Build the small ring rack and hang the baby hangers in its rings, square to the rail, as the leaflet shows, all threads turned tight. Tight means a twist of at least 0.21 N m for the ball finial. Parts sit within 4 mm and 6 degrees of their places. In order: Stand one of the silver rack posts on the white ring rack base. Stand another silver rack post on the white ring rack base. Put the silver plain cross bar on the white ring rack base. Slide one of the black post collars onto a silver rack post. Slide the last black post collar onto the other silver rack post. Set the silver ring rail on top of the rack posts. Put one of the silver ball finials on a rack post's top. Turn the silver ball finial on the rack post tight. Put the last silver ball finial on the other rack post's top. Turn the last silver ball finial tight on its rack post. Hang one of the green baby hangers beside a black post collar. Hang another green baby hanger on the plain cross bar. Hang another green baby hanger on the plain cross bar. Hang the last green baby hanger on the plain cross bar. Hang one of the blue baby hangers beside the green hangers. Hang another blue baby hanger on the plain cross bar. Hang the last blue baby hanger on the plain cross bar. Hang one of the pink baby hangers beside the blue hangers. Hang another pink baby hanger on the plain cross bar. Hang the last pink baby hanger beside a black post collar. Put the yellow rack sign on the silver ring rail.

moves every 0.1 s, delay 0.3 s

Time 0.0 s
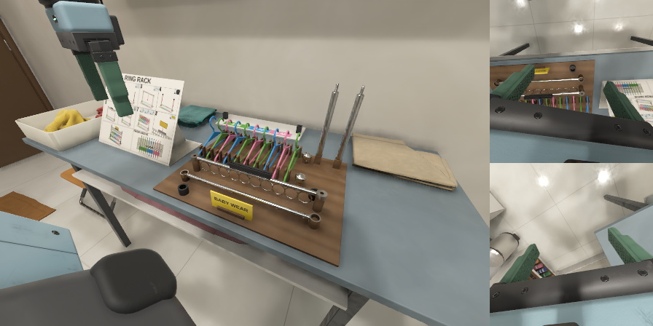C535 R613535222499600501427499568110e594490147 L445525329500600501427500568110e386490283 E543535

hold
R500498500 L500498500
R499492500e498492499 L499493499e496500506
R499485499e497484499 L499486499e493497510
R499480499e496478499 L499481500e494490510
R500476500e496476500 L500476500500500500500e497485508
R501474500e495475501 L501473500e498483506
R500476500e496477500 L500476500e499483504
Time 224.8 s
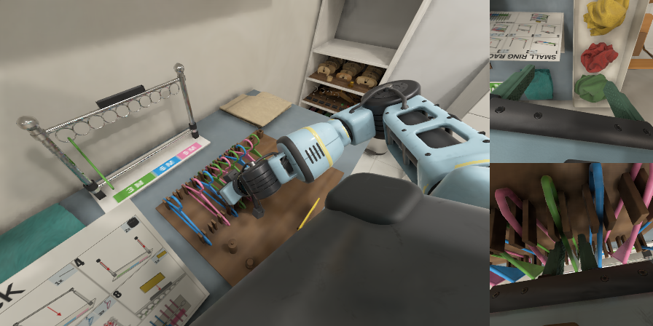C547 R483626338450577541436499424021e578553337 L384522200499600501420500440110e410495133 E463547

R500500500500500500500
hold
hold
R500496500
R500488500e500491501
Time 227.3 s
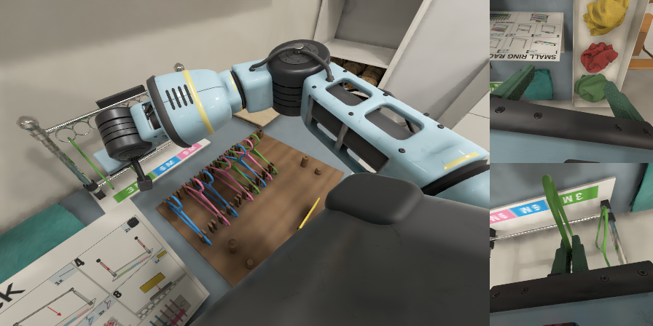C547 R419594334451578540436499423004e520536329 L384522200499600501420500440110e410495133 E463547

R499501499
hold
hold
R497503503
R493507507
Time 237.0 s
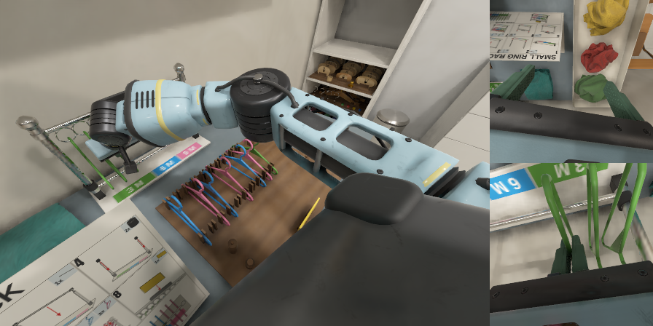C547 R405600353451578540436499423004e508544321 L384522200499600501420500440110e410495133 E463547

R500502500
R500500500
hold
R500500500500500500517
hold
hold
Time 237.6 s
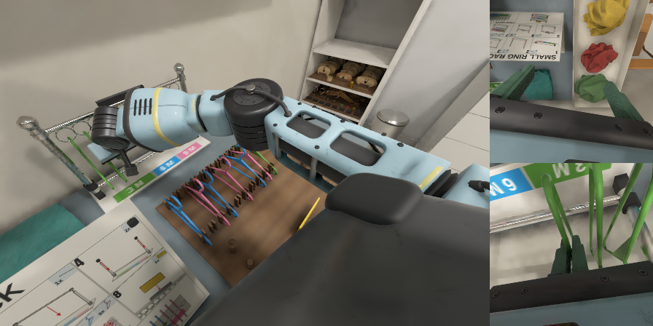C547 R404603353451577540436499423004e506546320 L384522200499600501420500440110e410495133 E463547

hold
R501499500
R504494497
R508486493
R514476487e515478512
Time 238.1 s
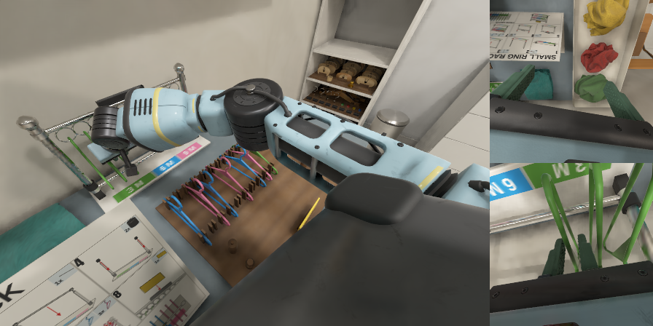C547 R404602353451577540436499423021e506546320 L384522200499600501420500440110e410495133 E463547

R521470483
R531467482
R540470483
R551477487e546477521
R560487492e555483520
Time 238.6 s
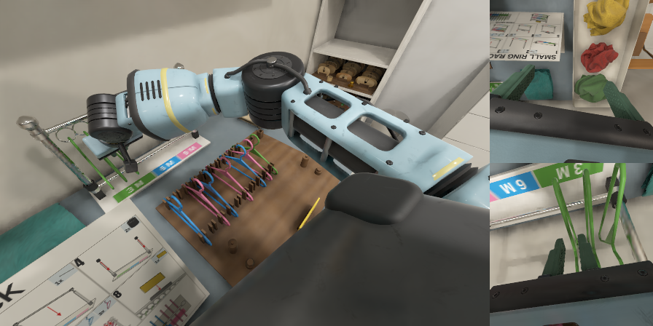C547 R414589346451577540436499423021e517535328 L384522200499600501420500440110e410495133 E463547

R565495497e561491518
R566499500e563495514
R568506501e565501510
R567505503499501500500e567504505
R566509506e568508500
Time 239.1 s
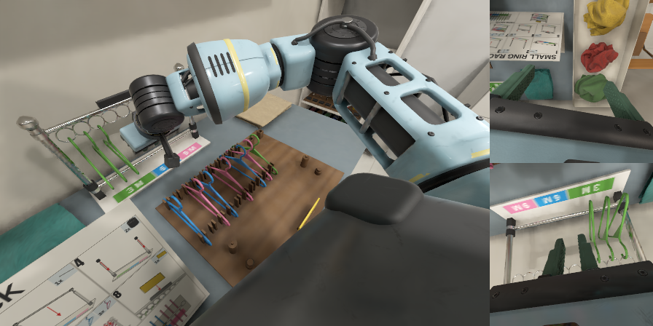C547 R445582342450577540436499423021e547527337 L384522200500600501420500440110e410495133 E463547

R566512509e569511494
R564515512e568514488
R563518515e568517482
R561519517e565518476
R560522518e561518471
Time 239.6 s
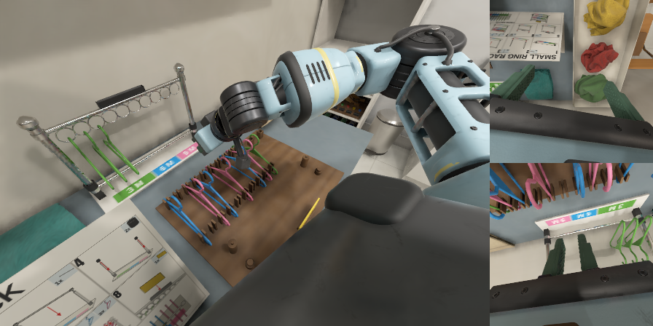C547 R481587346450577541435499424021e583532336 L384522200500600501420500440110e409495133 E463547

R558526520499500500500
R554528523
R544533525
R531537526
R512537524
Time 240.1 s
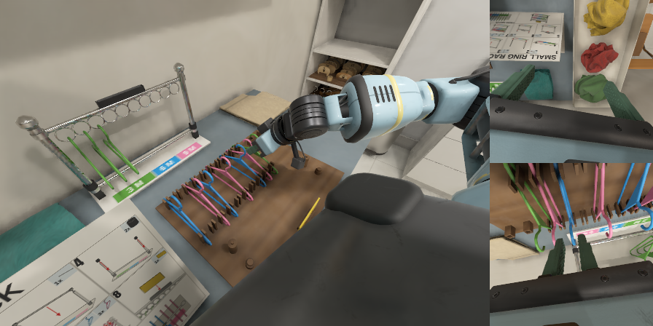C547 R512599357450577540435498424021e614542320 L384522200499600501420500440110e409495133 E463547

R495534520
R485530516
R483527514e474501520
R485522511e478500516
R489515509
